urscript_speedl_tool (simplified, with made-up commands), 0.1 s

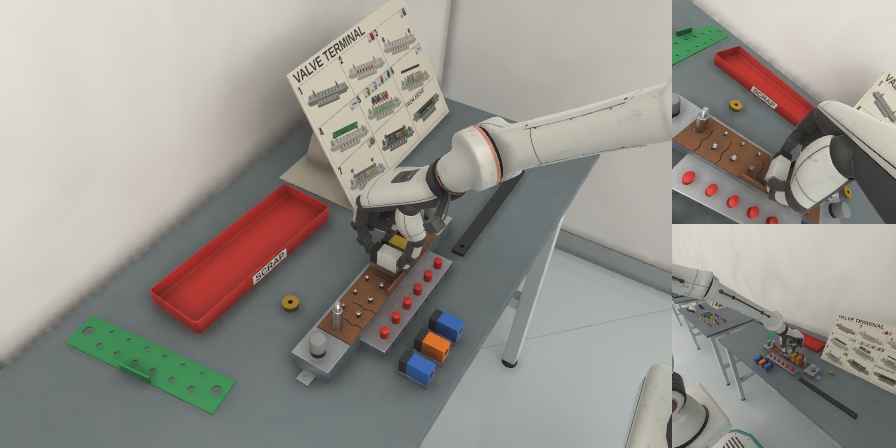R 77 794 755, 0 100 0, -82 -1 57, 26, tips 21 33 176, 21 100 178, 9 61 97, -14 57 86, -30 57 78. Base. Camera 1695, -1 69 72, 100 1 0

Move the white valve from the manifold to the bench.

speedl(in_tool([-0.004, -0.099, -0.079, 0.00, 0.00, 0.00]), a=5)
rq_move(233)
set_thumb([0.000, 0.000, 0.000])
set_index([0.000, 0.000, 0.000])
set_middle([0.000, -0.002, -0.015])
set_ring([0.001, 0.001, -0.014])
set_little([0.002, 0.001, -0.011])
set_base([0.000, 0.000, 0.00])
